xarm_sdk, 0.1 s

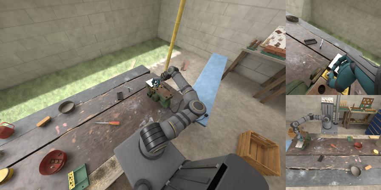R 391 -329 949, -10 36 -93, 99 -1 -11, 2, tips 14 27 90, 16 47 92, 6 37 57. Base. Head -38 52. Camera -2 110 1560, 49 -39 -78, -62 -78 0
arm.set_servo_cartesian([391.5, -329.1, 949.0, -173.2, -20.8, 87.1])
arm.set_gripper_position(21)
arm.move_thumb(14.0, 27.2, 90.4)
arm.move_index(16.0, 47.2, 92.1)
arm.move_middle(5.6, 36.5, 57.0)
base.move(0.0, 0.0, 0.0)
head.move(-38.3, 51.5)

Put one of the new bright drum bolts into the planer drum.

arm.set_servo_cartesian([391.0, -330.9, 945.7, -173.2, -20.7, 87.1])
arm.set_gripper_position(4)
arm.move_thumb(13.6, 30.1, 89.3)
arm.move_index(15.8, 44.1, 89.8)
arm.move_middle(5.6, 36.5, 57.1)
head.move(-38.2, 51.5)
